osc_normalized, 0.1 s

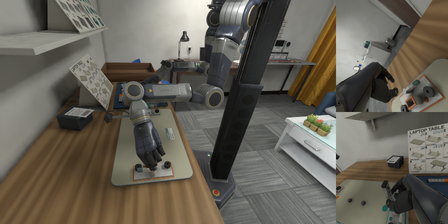R 437 81 923, -12 71 -69, 98 18 1, 7, tips 15 32 124, 15 64 126, 7 45 63, -10 43 57, -22 42 51. L 327 531 896, -37 -3 -93, 21 -98 -5, 7, tips 15 -31 124, 15 -63 126, 7 -44 74, -10 -40 66, -21 -39 60. Base. Camera 269 874 1298, 5 -86 -51, -99 -9 5

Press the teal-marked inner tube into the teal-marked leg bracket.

[-0.001, -0.003, -0.008, 0.000, -0.003, 0.008, 1.00, 0.000, 0.000, 0.000, 0.000, 0.000, 0.000, 0.000, 0.000, 0.000, 0.000, 0.000, 0.000, 0.000, 0.000, 0.000, 0.000, 0.000, 0.000, 0.000, 0.000, 0.000, 0.84, 0.000, 0.000, 0.000, 0.000, 0.000, 0.000, 0.000, 0.000, 0.000, 0.000, 0.000, 0.000, 0.000, 0.000, 0.000, 0.000, 0.000, 0.000]
